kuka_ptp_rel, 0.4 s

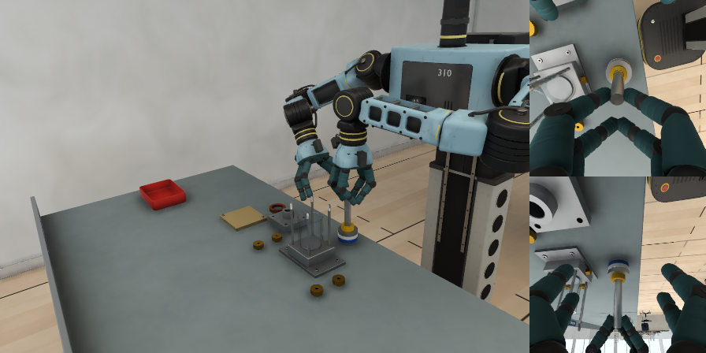R joints 36 59 -46 127 -97 68 61, 393 -105 105, 8 57 -82, -99 14 0, 93, tips 19 -55 131, 19 55 131, -19 55 131, -19 -54 131. L joints 79 21 -81 103 -99 97 -115, 413 16 131, 0 0 -100, -96 27 0, 10, tips 18 12 131, 19 -14 131, -19 -5 128, -19 6 128. Torso joints 715. Base. Camera 1025 622 530, -49 -79 -37, -83 55 -6

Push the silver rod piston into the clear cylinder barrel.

R: PTP_REL {A1 -0.06, A2 0.04, A3 0.00, A4 0.04, A5 -0.03, A6 -0.05, A7 -0.01}
R: GRIP(93.7)
L: PTP_REL {A1 5.71, A2 -0.84, A3 3.59, A4 -0.50, A5 6.35, A6 4.47, A7 0.98}
L: GRIP(0.0)
